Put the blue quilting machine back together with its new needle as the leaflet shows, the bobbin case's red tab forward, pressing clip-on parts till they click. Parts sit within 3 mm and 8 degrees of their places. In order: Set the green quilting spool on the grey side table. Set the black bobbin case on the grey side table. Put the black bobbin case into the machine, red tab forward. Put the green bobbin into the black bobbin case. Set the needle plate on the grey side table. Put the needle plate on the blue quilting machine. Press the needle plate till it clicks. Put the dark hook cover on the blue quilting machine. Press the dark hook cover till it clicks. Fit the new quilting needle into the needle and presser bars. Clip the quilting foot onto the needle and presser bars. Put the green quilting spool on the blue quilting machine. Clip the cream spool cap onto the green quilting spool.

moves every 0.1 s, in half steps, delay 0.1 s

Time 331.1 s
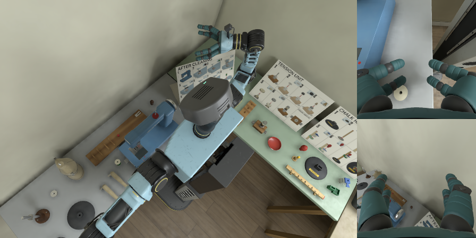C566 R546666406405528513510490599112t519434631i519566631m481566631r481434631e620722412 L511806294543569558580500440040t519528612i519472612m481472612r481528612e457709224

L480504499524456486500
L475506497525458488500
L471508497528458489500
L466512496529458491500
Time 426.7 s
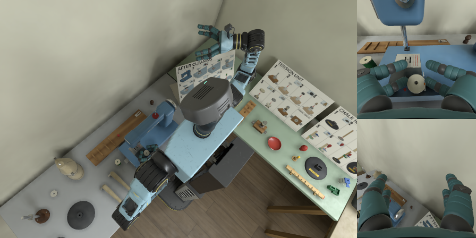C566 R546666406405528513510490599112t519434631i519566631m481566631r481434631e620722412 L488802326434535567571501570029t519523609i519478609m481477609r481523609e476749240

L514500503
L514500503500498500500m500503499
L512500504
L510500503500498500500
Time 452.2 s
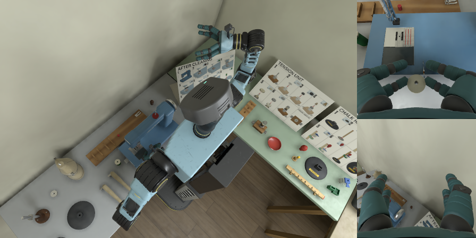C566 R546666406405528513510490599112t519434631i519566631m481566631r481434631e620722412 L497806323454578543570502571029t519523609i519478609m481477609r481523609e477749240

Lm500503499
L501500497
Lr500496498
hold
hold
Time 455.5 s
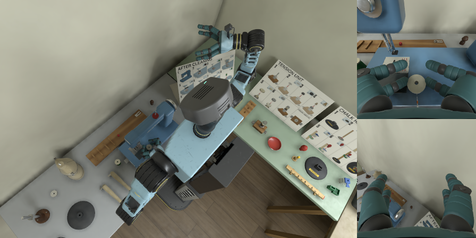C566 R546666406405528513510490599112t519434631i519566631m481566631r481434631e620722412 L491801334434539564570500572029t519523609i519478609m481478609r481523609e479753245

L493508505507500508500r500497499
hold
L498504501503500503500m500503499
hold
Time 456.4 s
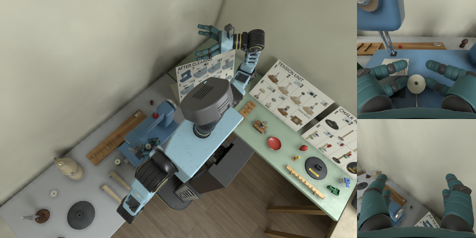C566 R546666406405528513510490599112t519434631i519566631m481566631r481434631e620722412 L490802335433535566570499571029t519523609i519478609m481477609r481522609e480754246

Lm500503499r500497499
hold
Lr500497498
hold
Lm500503498
hold
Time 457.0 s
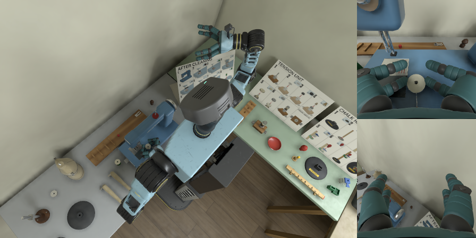C566 R546666406405528513510490599112t519434631i519566631m481566631r481434631e620722412 L490802335433535566570499571029t519523609i519478609m481477610r481522610e480754246

hold
L500502500r500498498
hold
L499504498
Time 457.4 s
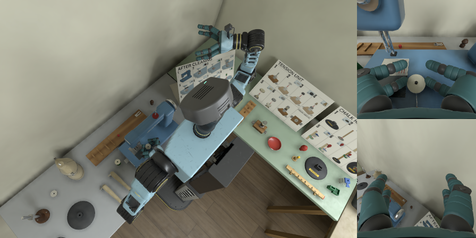C566 R546666406405528513510490599112t519434631i519566631m481566631r481434631e620722412 L490802335433535566570499571029t519523609i519478609m481477609r481522609e480754246

hold
L501502497m500503498
L503500497
L503500497
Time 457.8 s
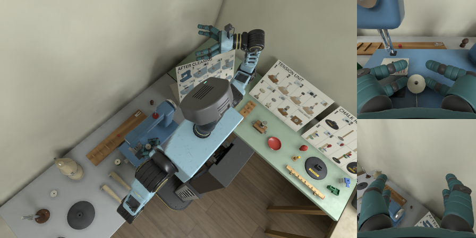C566 R546666406405528513510490599112t519434631i519566631m481566631r481434631e620722412 L490803335433535566570499571029t519523609i519478609m481477609r481523609e480754246

L502500495
L502500495m500503499
L502500495
L503500497r500497499
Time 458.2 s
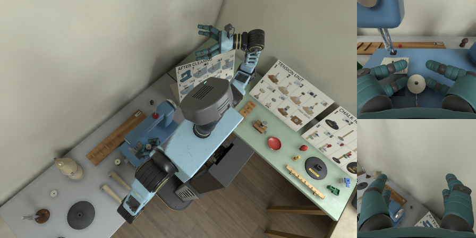C566 R546666406405528513510490599112t519434631i519566631m481566631r481434631e620722412 L490803335433535566570499571029t519523609i519478609m481478609r481523609e480754246

L503500497
hold
hold
hold
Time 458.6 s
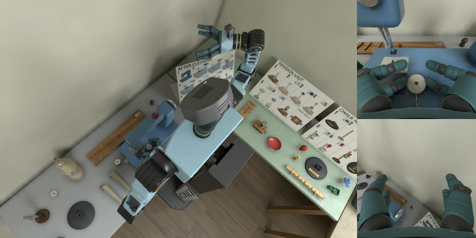C566 R546666406405528513510490599112t519434631i519566631m481566631r481434631e620722412 L491803335433535566570499571029t519523609i519478609m481478609r481523609e480754246

hold
hold
hold
hold
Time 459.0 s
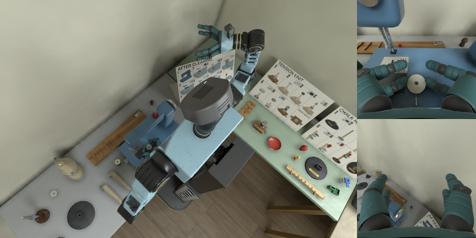C566 R546666406405528513510490599112t519434631i519566631m481566631r481434631e620722412 L491803335433535566570499571029t519523609i519478609m481478609r481523609e480754246

hold
Lm500503500
hold
L500500496
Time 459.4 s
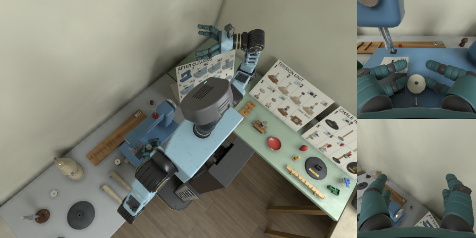C566 R546666406405528513510490599112t519434631i519566631m481566631r481434631e620722412 L491803335433535566570499571029t519523609i519478609m481478609r481523609e480754246

hold
hold
hold
Lm500503498
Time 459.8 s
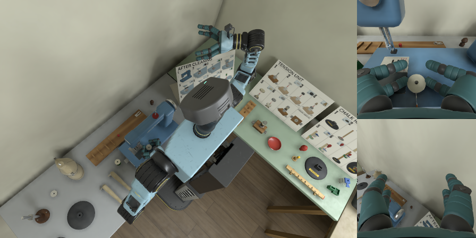C566 R546666406405528513510490599112t519434631i519566631m481566631r481434631e620722412 L491803334433535566570499571029t519523609i519478609m481478610r481523609e480754246

Lr500496499
hold
hold
hold
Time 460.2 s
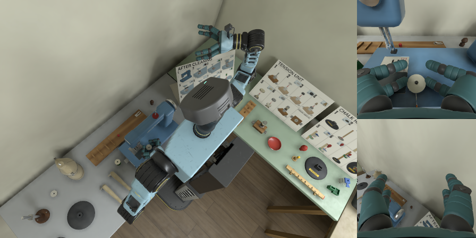C566 R546666406405528513510490599112t519434631i519566631m481566631r481434631e620722412 L491803334433535566570499571029t519523609i519478609m481478609r481522609e480754246

hold
L499498498r500497499
L499496498
L497494499
L497492499
L496490500500502500500
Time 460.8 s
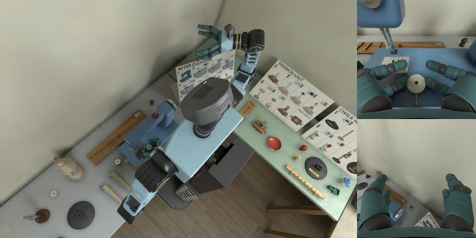C566 R546666406405528513510490599112t519434631i519566631m481566631r481434631e620722412 L491802334433535566570499571029t519523609i519478609m481478609r481523609e480754245

L492490497500504500500
L489492494500508500500m500502498
L485494489500512500500
L481496486500514500500
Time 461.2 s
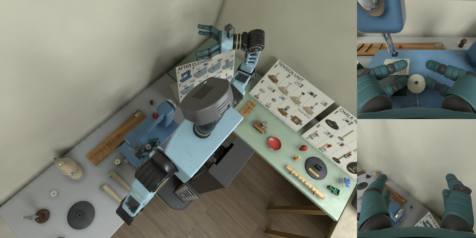C566 R546666406405528513510490599112t519434631i519566631m481566631r481434631e620722412 L490801334434535567571499570029t519523609i519478609m481477609r481523609e479753244

L481496484500516500500m500503498
L480496482500516500500
L477496481500518500500
L475496482500518500500m500503499r500497498
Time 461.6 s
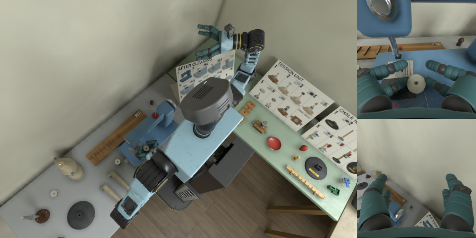C566 R546666406405528513510490599112t519434631i519566631m481566631r481434631e620722412 L487800332440535572577499564029t519523609i519478609m481477608r481522609e474749241

L474496483500520500500
L474498483500520500500
L472502485500520500500
L471504486502520499500
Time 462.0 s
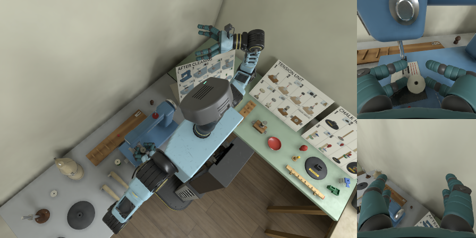C566 R546666406405528513510490599112t519434631i519566631m481566631r481434631e620722412 L483800330448535578583499556029t519523609i519478609m481477609r481522609e468742237

L469506489500520500500
L469506489500520500500
L470506491500518500500m500503500
L474506493500516500500
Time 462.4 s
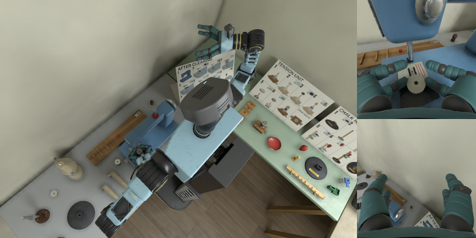C566 R546666406405528513510490599112t519434631i519566631m481566631r481434631e620722412 L479800328457535583589499546029t519523609i519478609m481477609r481522609e463736235

L476504499500512500500r500498499
L480504508500508500500
L485502517
L489502522
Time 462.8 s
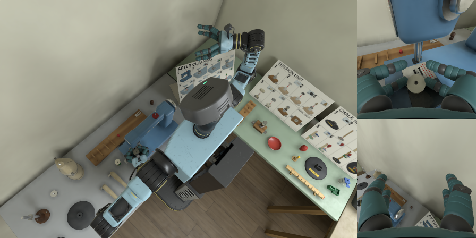C566 R546666406405528513510490599112t519434631i519566631m481566631r481434631e620722412 L474801328464535586592499539029t519523609i519478609m481477610r481522609e460732235

L492502523m500504498
L491502521
L492500516
L490500513
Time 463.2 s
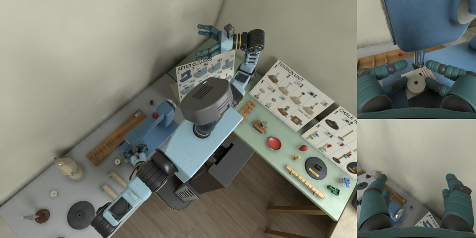C566 R546666406405528513510490599112t519434631i519566631m481566631r481434631e620722412 L473802332464535586592499539029t519523609i519478609m481478609r481523609e460733236

L490500508e493500509
L491502506
Lm500503498
L498500501
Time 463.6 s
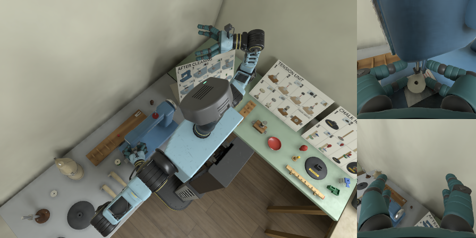C566 R546666406405528513510490599112t519434631i519566631m481566631r481434631e620722412 L471802334464535586592499539029t519523609i519478609m481478609r481523609e459734237

L500500500
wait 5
Lm500502499
hold
hold
L499500498
L499502498r500497499
L498502496
